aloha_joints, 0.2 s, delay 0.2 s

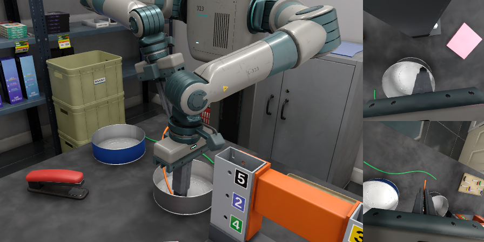R joints 100 -1 -100 78 -71 66 70, 589 201 120, -5 31 -95, -8 95 31, 4. L joints 96 37 -113 65 106 -73 111, 745 349 21, 0 -6 -100, 100 -6 0, 0. Torso joints 623. Camera 1197 711 493, -70 -56 -43, -63 78 1
[1.680, 0.642, -1.977, 1.129, 1.854, -1.275, 1.935, 0.00, 1.744, -0.019, -1.744, 1.357, -1.233, 1.144, 1.220, 0.03, 0.623]

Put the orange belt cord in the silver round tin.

[1.671, 0.649, -1.963, 1.118, 1.875, -1.268, 1.958, 0.00, 1.711, -0.032, -1.759, 1.362, -1.185, 0.969, 1.783, 0.00, 0.623]
